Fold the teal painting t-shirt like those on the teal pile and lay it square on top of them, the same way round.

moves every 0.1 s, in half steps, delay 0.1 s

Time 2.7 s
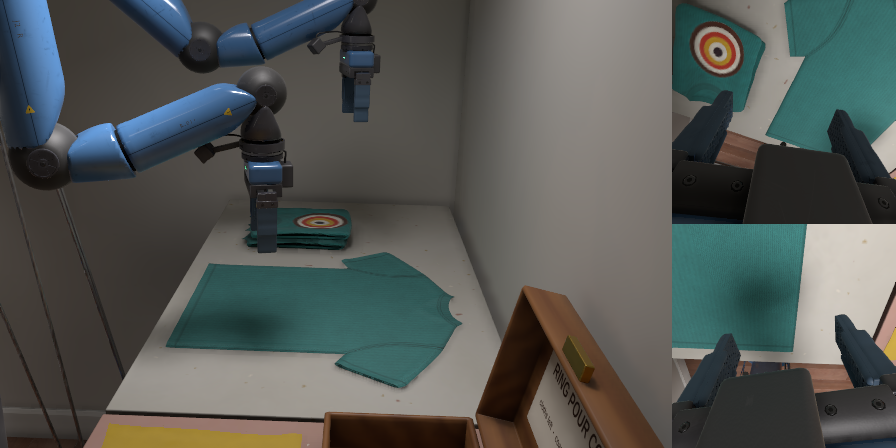C520 R472610520500600500519500402094e397572501 L511577616500600500519500402094e436544610

hold
E508497
E529490
E559480
E590469
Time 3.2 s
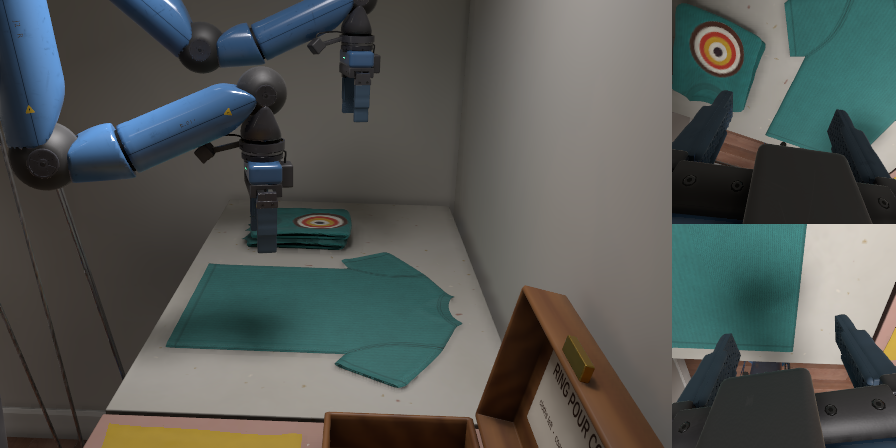C520 R472610520500600500519500402094e397572501 L511577616500600500519500402094e436544610

E618459
E639452
E650448
E650448
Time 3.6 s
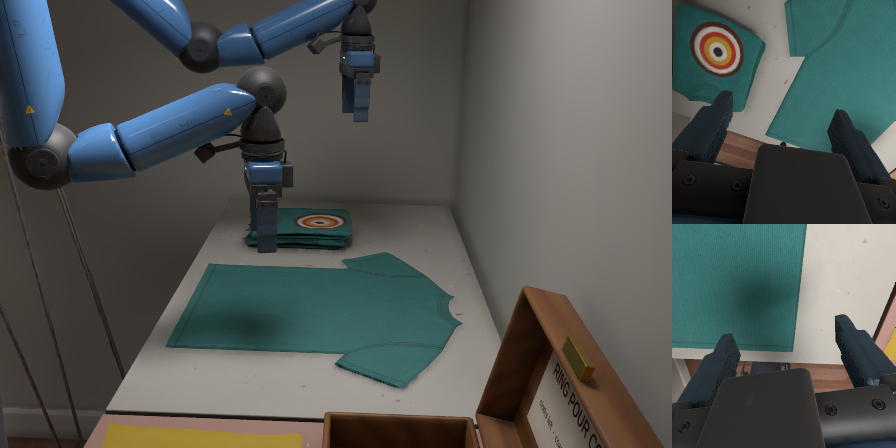C520 R472610520500600500519500402094e397572501 L511577616500600500519500402094e436544610

E640452
E621459
E593468
E559480
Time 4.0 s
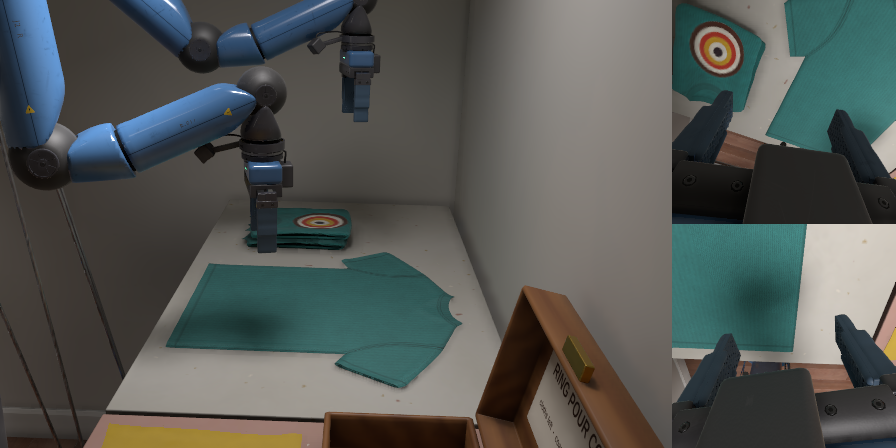C520 R472610520500600500519500402094e397572501 L511577616500600500519500402094e436544610

hold
hold
hold
hold
